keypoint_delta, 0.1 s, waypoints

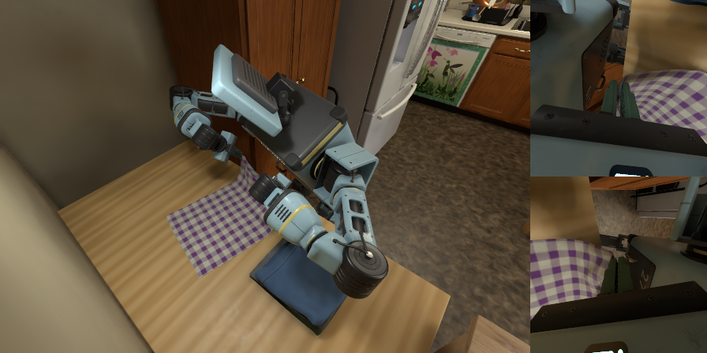R -123 686 857, 48 75 45, 39 -64 66, 2. L 51 684 634, 29 73 62, -62 64 -46, 7. Base. Camera 1644, -1 69 72, 100 2 0

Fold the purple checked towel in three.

R501513501501500500504493505 L500512500507495504501500500 B500500500
